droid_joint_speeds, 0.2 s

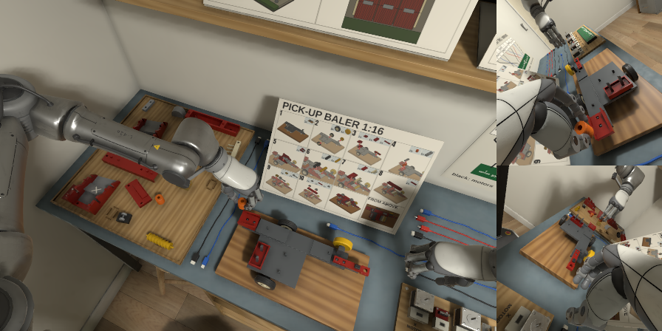R joints 53 55 -45 89 108 -81 -65, 632 -249 148, 0 1 -100, -23 97 1, 40, tips 14 23 134, 25 79 135, 6 79 135, -11 79 131. L joints 63 75 -79 128 79 -36 -4, 530 200 140, 1 0 -100, -34 94 0, 16, tips 16 -35 134, 26 -67 135, 6 -66 135, -11 -47 60. Torso joints 807. Base. Camera 274 -42 852, 42 35 -84, 61 -79 -2

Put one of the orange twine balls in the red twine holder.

[0.00, 0.00, 0.00, 0.00, 0.00, 0.00, 0.00, 0.62, 0.000, 0.000, 0.000, 0.000, 0.000, 0.000, 0.000, 0.000, 0.000, 0.000, 0.000, 0.000, -0.02, -0.33, 0.06, 0.35, -0.67, -0.25, 0.75, 0.99, 0.000, 0.000, 0.000, 0.000, 0.000, 0.000, 0.000, 0.000, 0.000, 0.000, 0.000, 0.000, 0.000, 0.000, 0.000, 0.00]
